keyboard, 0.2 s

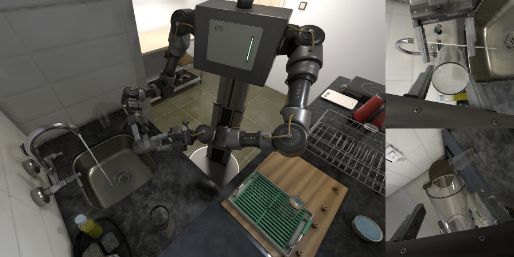R -201 590 487, 37 21 -90, 23 92 31, 88. L -136 579 471, -97 25 -6, 25 96 -7, 53. Base. Camera 1637, 2 72 70, 100 -3 0

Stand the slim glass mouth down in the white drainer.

R> a26 f12 w29 i3 e3 j2 z15 L> d12 f2 s8 i1 l2 x10
